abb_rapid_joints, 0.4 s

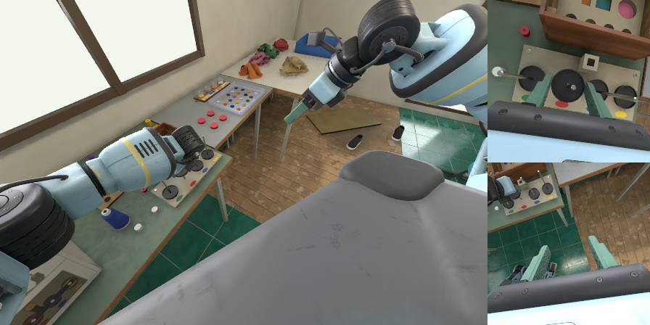R joints 103 86 -59 131 -87 81 21, 411 -352 1121, 46 19 -87, 41 -91 2, 67. L joints 102 -5 -102 63 -122 82 104, 597 -19 882, 43 25 -87, 49 -87 0, 57. Torso joints 455. Base. Head -30 50. Camera 150 -39 1366, 56 -32 -77, -50 -87 0
T_ROB_R: MoveAbsJ [102.8,86.2,-59.1,130.7,-86.7,80.6,21.3], vmax, fine, tool0;
T_ROB_R: g_MoveTo 67.5;
T_ROB_L: MoveAbsJ [102.3,-4.6,-102.3,63.1,-122.1,82.0,104.2], vmax, fine, tool0;
T_ROB_L: g_MoveTo 57.0;
Set_torso [455.2];
Set_base [0.0,0.0,0.0];
Set_head [-30.1,50.0];

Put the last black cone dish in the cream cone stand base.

T_ROB_L: MoveAbsJ [97.3,-6.4,-104.7,57.8,-125.2,77.3,104.6], vmax, fine, tool0;
T_ROB_L: g_MoveTo 47.2;
Set_base [0.1,0.1,0.0];
